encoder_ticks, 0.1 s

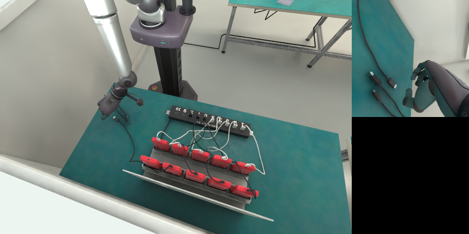R joints 4 52 8 112 63 -46 -58, 530 -93 56, -6 -45 -89, 94 -32 10, 13, tips 17 27 106, 17 67 108, 6 43 74, -10 41 65, -22 39 59. Torso joints 743. Base. Camera 796 372 754, -42 -18 -89, -28 96 -6
2091,2642,2145,3328,2762,1527,1385,13,17,27,106,17,67,108,6,43,74,-10,41,65,-22,39,59,743,0,0,2048

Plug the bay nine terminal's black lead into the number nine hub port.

2085,2684,2144,3255,2893,1579,1234,14,17,26,106,17,68,108,6,43,74,-10,41,65,-21,39,59,743,0,0,2048
